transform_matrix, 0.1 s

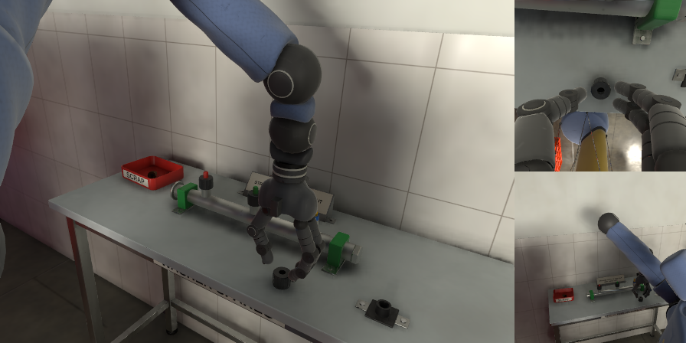R 380 -645 855, 0 0 -100, -76 -65 0, 43, tips 0 -33 177, 15 32 178, -15 32 178. Base. Camera -159 -408 1293, 87 -29 -40, -30 -95 4
matrix: 0.648 -0.761 -0.002 0.380 -0.761 -0.648 0.000 -0.645 -0.001 0.002 -1.000 0.855; gripper: 0.043; thumb: 0.000 -0.033 0.177; index: 0.015 0.032 0.178; middle: -0.015 0.032 0.178
base: 0.000 0.000 0.000

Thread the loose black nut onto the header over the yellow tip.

matrix: 0.649 -0.761 -0.002 0.380 -0.761 -0.649 0.000 -0.645 -0.001 0.002 -1.000 0.841; middle: -0.015 0.033 0.178
